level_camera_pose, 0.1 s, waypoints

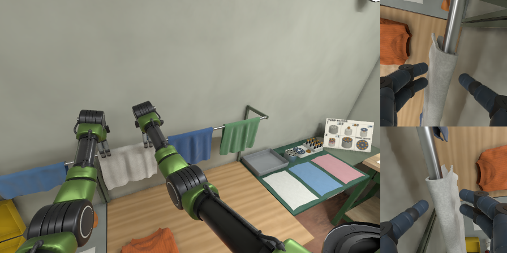R -216 503 709, -5 99 13, 27 14 -95, 42, tips 0 -30 145, 12 30 147, -12 29 146. L -401 502 636, -5 99 13, -47 -14 87, 42, tips 0 30 145, 12 -30 147, -12 -29 147. Base. Head -22 30. Camera 1872, 0 50 86, 100 0 0
R446626427495599513527514405042t500500500i500500500m500500500 L400626409495599513453486587042t500500500i500500500m500500500 B500500500 E500500

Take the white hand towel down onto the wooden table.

R446627427494599512526514405039t500501500i500498500m500498500 L400627409495599513453486587039t500499500i500502500m500501500
